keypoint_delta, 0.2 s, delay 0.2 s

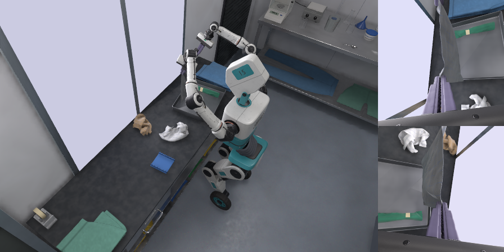R 117 1233 1669, -45 88 -15, -81 -33 48, 2. L 22 1215 1456, -18 89 42, 90 32 -30, 3. Base. Camera 1639, 4 78 62, 100 -6 0

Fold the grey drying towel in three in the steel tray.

R499498512497501517504503512 L504510519497505489489501491
